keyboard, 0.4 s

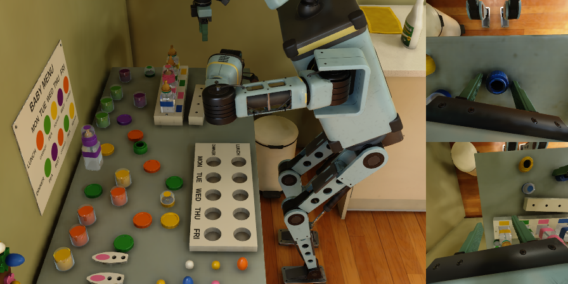R -37 857 1715, 0 100 1, 16 1 -99, 62. L 59 1033 1456, 1 100 0, -26 0 -97, 62. Base. Camera 1050, 0 63 78, 100 0 0

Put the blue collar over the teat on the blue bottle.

L> x29
